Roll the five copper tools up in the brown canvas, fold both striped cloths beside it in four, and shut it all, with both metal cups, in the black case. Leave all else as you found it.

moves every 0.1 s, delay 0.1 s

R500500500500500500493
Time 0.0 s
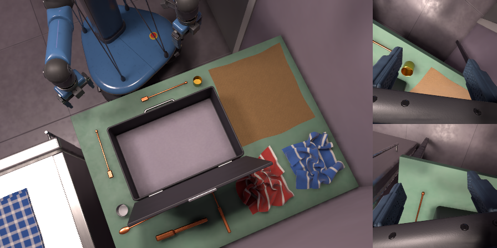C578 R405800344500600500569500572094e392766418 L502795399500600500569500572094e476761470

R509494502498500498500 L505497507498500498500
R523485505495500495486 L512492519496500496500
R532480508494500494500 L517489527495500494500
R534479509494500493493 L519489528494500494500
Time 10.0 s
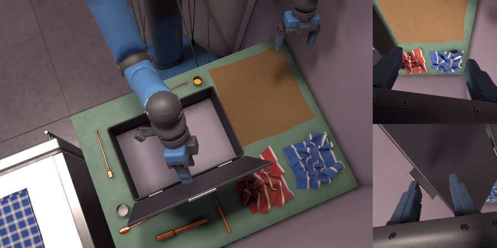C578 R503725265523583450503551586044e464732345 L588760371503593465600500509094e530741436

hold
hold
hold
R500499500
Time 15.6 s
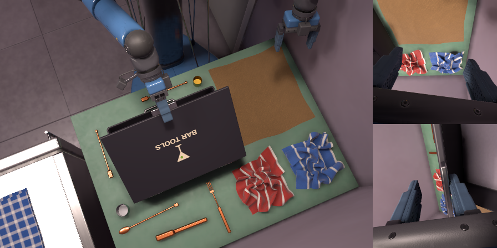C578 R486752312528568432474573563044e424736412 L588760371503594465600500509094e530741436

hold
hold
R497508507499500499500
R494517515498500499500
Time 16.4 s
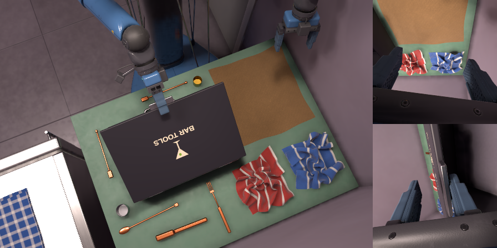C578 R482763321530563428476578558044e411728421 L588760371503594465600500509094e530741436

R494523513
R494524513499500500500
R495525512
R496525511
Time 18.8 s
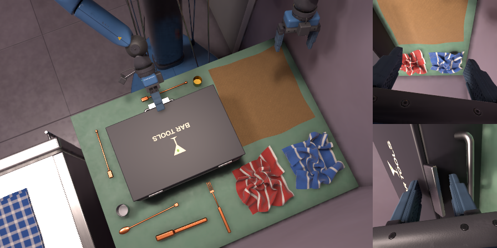C578 R477802334530562428476579557044e398726410 L588760371503594465600500509094e530741436

R492484519502500501500
R492484517503501501497
R494484514508501503500
R496484511512500506500
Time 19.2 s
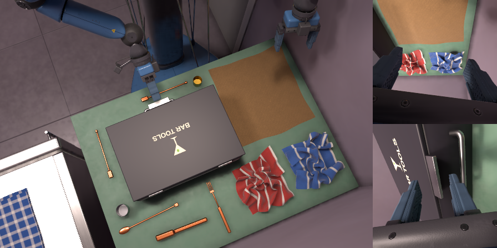C578 R474795342529567432474574562044e386721397 L587760371504594465600500509094e530741436

R498484512514500507500
R499483513515500506494
R499483513515500506500
R498483512515500506496
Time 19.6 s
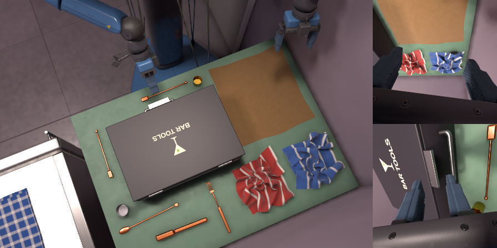C578 R473787347521583449468555577035e390720411 L588760371503594465600500509094e530741436

R498483511515500506500
R498483511515500506497
R498483512516500506500
R498484512515500506500
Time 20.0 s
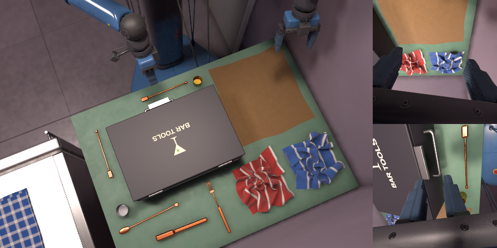C578 R472780353513594470464533587028e399724418 L588760371504594465600500509094e530741436

R499490508509500504500
R499497502
hold
hold
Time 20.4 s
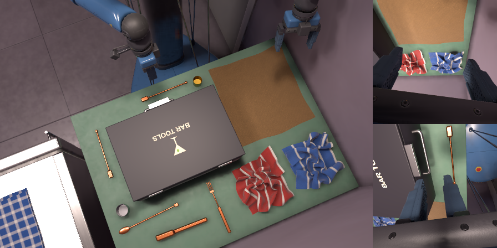C578 R471777355510597478462525589028e404726418 L588760371503594465600500509094e530741436

hold
R500500500
R500501500 L501501501
R500505500e499506498 L501505501e499505500
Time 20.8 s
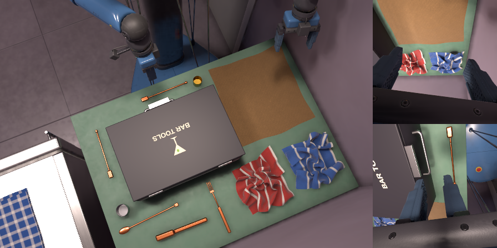C578 R471777354510597477463525589028e404726418 L588760371503594465600500509094e530741436

R500511500e499512498 L500511500e500512500
R500516500e499518499 L499516500e500518500
R500521500e500520499 L500520499e499520501
R500525500e499520500 L500525500e498520502
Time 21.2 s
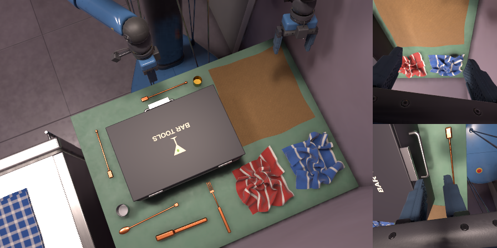C578 R471785355510597477463525589028e403733418 L588768371504594465600500509094e530748436

R500524500e500520500 L500525500e497519502
R500521500e500520500 L500521500e499519501
R500519500e500520499 L500519500e500519500
R500518500e499520499 L500518500e500520500
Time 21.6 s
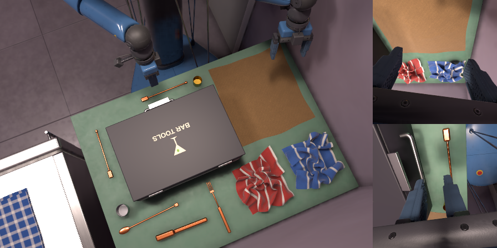C578 R471795355510597477463525589028e403742418 L588778371503594465600500509094e529757437

R500519500e499520500 L500518500e500520500
R499520500e500520500 L500520500e500520500
R499521500e500520500 L500521500e499520500
R500519500e500520499 L500519500e500520500
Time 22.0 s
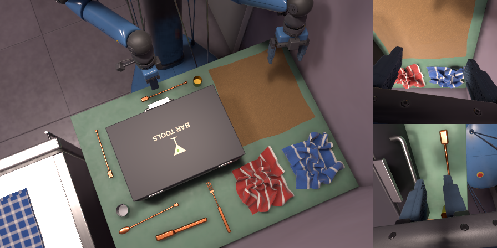C578 R471804354510597477463525589028e403751418 L588787371503594465600500509094e529766437

R500518500e500520499 L500518500e500520500
R500518500e500520499 L500518500e500520500
R500520500e500520499 L500520500e500520500
R500520500e500520499 L501520500e500520500
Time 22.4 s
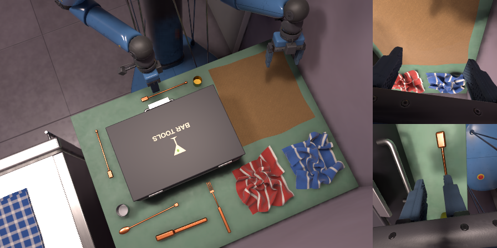C578 R471812355510597477463525589028e403760418 L588795371503594465600500509094e529775437

R500520500e500520499 L500520500e500520500
R500519500e500520499 L500519500e500520500
R500518500e500520499 L500518500e500520500
R500514500e500520499 L500514500e502520498
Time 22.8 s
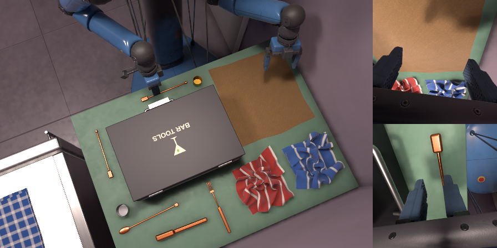C578 R471821355510597477463525589028e403769418 L588804371503594465600500509094e529783437

R500509500e500515499 L500508500e502516498
L500503500
hold
hold
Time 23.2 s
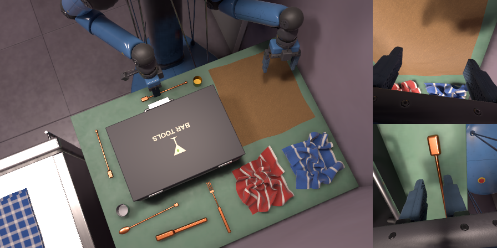C578 R471823354510597477463525589028e403772418 L588806371504594465600500509094e530787436

hold
hold
R501507500504500502500
R502513501508500504500
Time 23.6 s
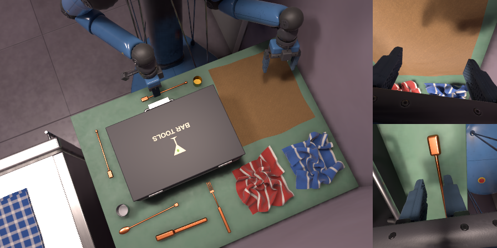C578 R471824355509598480462522590028e405773418 L588806371503594465600500509094e530787436

R503515501509500505500
R503515501509500504500
R502514501506500502500
R501512500
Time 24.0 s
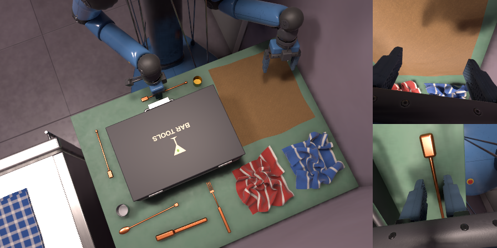C578 R473831355503600492462509592028e413778415 L588806371503594465600500509094e530787436

R500507500
hold
hold
R500501500500500501472
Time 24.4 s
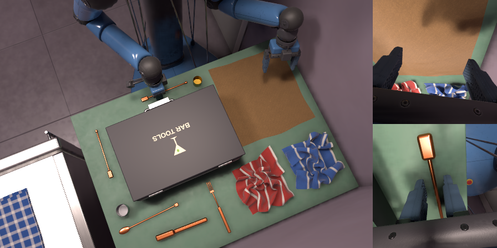C578 R473833355503600492462509592028e413778415 L588806371503594465600500509094e530787436

hold
hold
hold
hold
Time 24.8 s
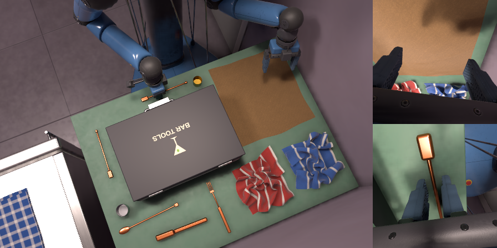C578 R472833355503600492461508592009e413778414 L588806371503594465600500509094e530787436

hold
hold
hold
R500496500
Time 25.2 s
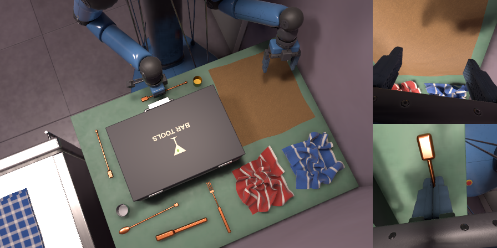C578 R473833355503600492461508592005e413778414 L588806371503594465600500509094e530787436

R501491500
R502488501
R504488501500500499500
R512485501498500495500
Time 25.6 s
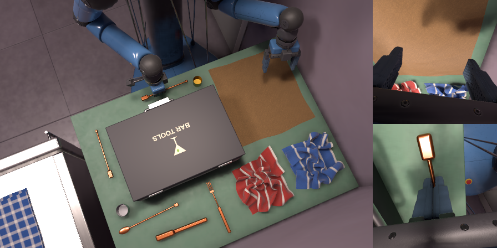C578 R474828355503600492461509592005e413779413 L588806371503594465600500509094e530787436

R520482502496499491500
R524481503495498489500
R527481503496500489500
R533486507501506493500
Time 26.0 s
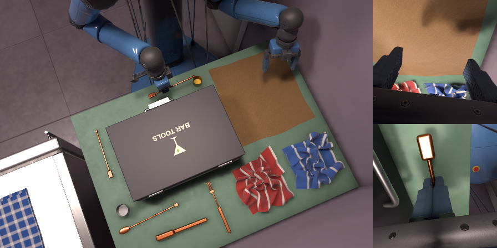C578 R484820356518597485463521591005e408778409 L588806371503594465600500509094e530787436

R539492511506511498500
R543494513508514500500
R543494514509515500500
R543494514509515499500
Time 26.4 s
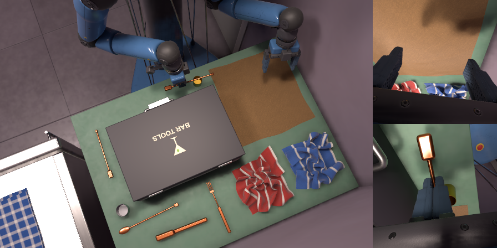C578 R502817362517598491482512598005e421786393 L588806371503594465600500509094e530787436

R542494514508515499500
R542494514508514499500
R542494511508514499500
R540496499505512500500
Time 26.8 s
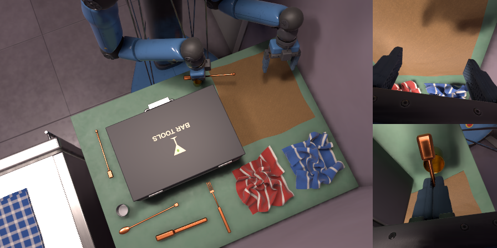C578 R521814367517598499505500600005e440789386 L588806371504594465600500509094e530787436

R538498486502510501500
R537498480500509500500
R537498480499509500500
R537498480499509500500
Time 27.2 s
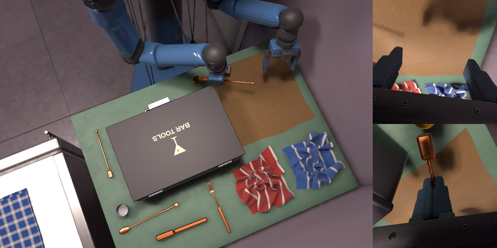C578 R538814360516599498520499598005e458788381 L588806371503594465600500509094e530787436

R535499481499507501500
R529503483498499502500
R522507486497490502500
R519509487497486502500
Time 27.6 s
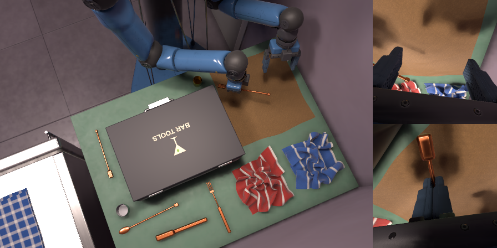C578 R551815353513599496519502598005e471785377 L588806371503594465600500509094e530787436

R519509488498486503500
R519509488498486503500
R519509487498486503500
R519509487497486503500
